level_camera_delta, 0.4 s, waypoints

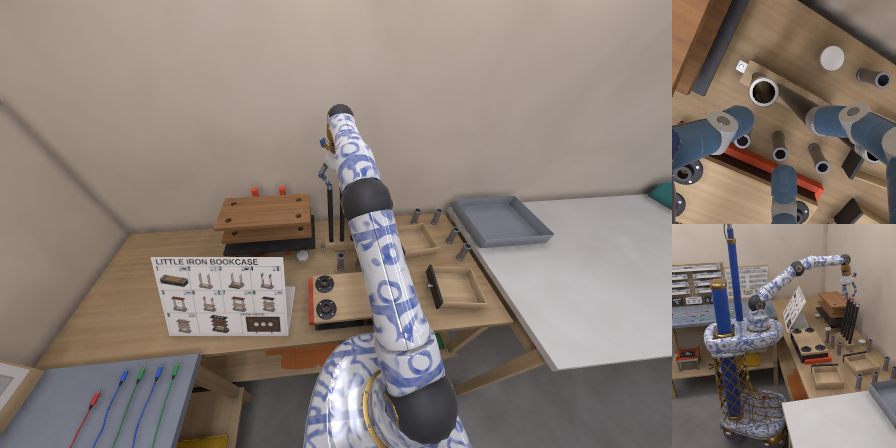R 2 486 691, -4 98 20, 100 2 10, 44, tips 0 -30 146, 26 15 146, -26 15 146. Base. Head -6 46. Camera 1608, 0 72 70, 100 0 0

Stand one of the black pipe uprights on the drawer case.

R477508503502500502500t500500500i501500501m500499501 B500500500
